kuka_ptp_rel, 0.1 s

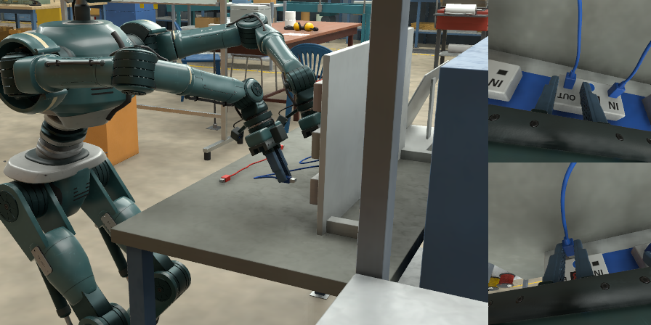R joints 97 3 -109 77 -107 66 -99, 567 45 92, 46 1 -89, 0 100 1, 15. L joints 105 31 -121 80 -94 53 -127, 629 194 103, 43 -1 -90, 0 100 -1, 34. Torso joints 311. Base. Camera 1147 -1250 555, -45 85 -29, 88 47 0

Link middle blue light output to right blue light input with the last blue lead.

R: PTP_REL {A1 -0.47, A2 -1.55, A3 0.20, A4 -2.52, A5 0.38, A6 -0.06, A7 -1.00}
R: GRIP(0.0)
L: PTP_REL {A1 2.11, A2 2.28, A3 -0.31, A4 4.19, A5 -1.27, A6 0.88, A7 1.81}
